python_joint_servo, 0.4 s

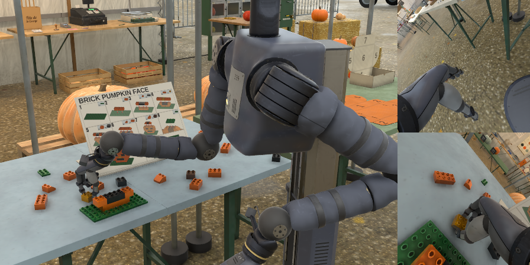R joints 8 16 -10 100 -12 -82 54, 517 -315 819, 0 0 -100, 73 -68 0, 17, tips 15 23 124, 15 67 126, 7 44 74, -10 41 66, -21 39 60. L joints -60 6 6 136 6 -43 6, 186 249 795, -6 -2 -100, -100 -6 6, 96, tips 15 12 123, 21 -106 124, 4 -106 125, -13 -107 122, -28 -104 102. Torso joints 770. Base. Camera 416 1112 1523, -17 -93 -34, -98 18 0
right.servo_j([0.132, 0.286, -0.171, 1.739, -0.209, -1.432, 0.935])
right.gripper.move(0.017)
right.move_thumb(0.015, 0.023, 0.124)
right.move_index(0.015, 0.067, 0.126)
right.move_middle(0.007, 0.044, 0.074)
right.move_ring(-0.010, 0.041, 0.066)
right.move_little(-0.021, 0.039, 0.060)
left.servo_j([-1.046, 0.102, 0.097, 2.375, 0.100, -0.750, 0.097])
left.gripper.move(0.096)
left.move_thumb(0.015, 0.012, 0.123)
left.move_index(0.021, -0.106, 0.124)
left.move_middle(0.004, -0.106, 0.125)
left.move_ring(-0.013, -0.107, 0.122)
left.move_little(-0.028, -0.104, 0.102)
torso.move(0.770)
base.move(0.000, 0.000, 0.000)

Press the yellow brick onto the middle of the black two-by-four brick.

right.servo_j([0.140, 0.278, -0.165, 1.804, -0.221, -1.512, 0.930])
right.gripper.move(0.000)
right.move_thumb(0.019, 0.059, 0.110)
right.move_index(0.021, 0.033, 0.110)
right.move_middle(0.007, 0.044, 0.071)
right.move_ring(-0.010, 0.041, 0.063)
right.move_little(-0.020, 0.039, 0.057)
left.servo_j([-1.047, 0.103, 0.098, 2.374, 0.101, -0.749, 0.097])
